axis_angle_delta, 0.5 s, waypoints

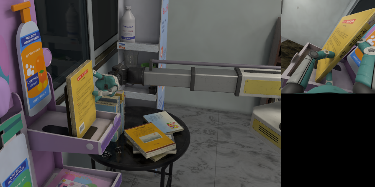R 233 832 444, -78 62 8, 62 78 3, 81, tips 0 12 132, 57 41 144, -52 36 145. Camera -711 1054 915, 83 -34 -44, -38 -93 1

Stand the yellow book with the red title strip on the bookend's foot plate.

position: 0.0 0.0 0.1; rotation: 0.81 -0.42 0.40 0.1; gripper: 8.0; thumb: 0.0 -2.3 1.6; index: 0.2 0.1 0.1; middle: -0.4 0.2 0.1
